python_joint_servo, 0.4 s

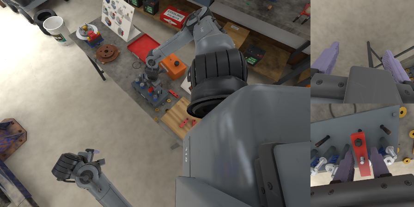R joints -22 72 -24 90 -43 -17 33, 222 -538 146, 0 -1 -100, -77 64 -1, 36. L joints 18 -7 -37 86 21 -106 17, 463 -7 301, 0 0 -100, 0 -100 0, 94. Torso joints 773. Base. Head -85 68. Camera 165 -57 1021, 3 -37 -93, -100 -9 0
right.servo_j([-0.376, 1.260, -0.426, 1.571, -0.749, -0.294, 0.580])
right.gripper.move(0.036)
left.servo_j([0.320, -0.120, -0.642, 1.505, 0.362, -1.849, 0.297])
left.gripper.move(0.094)
torso.move(0.773)
base.move(0.000, 0.000, 0.000)
head.move(-1.484, 1.186)

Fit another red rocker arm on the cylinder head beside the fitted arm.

right.servo_j([-0.476, 1.369, -0.391, 1.685, -0.711, -0.273, 0.680])
